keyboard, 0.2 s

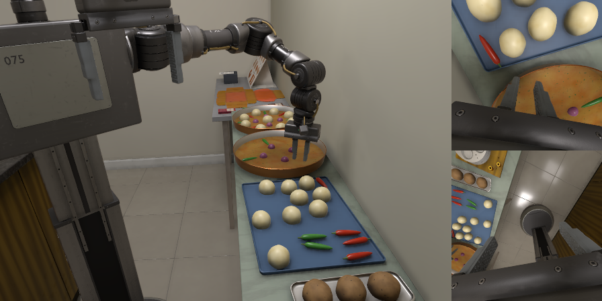R -130 91 436, 0 100 0, -81 0 -59, 110. L 229 492 951, -4 100 1, -90 -4 43, 26. Base. Camera 578, -3 43 90, 100 6 0

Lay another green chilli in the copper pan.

L> a4 f1 s54 e14 j1
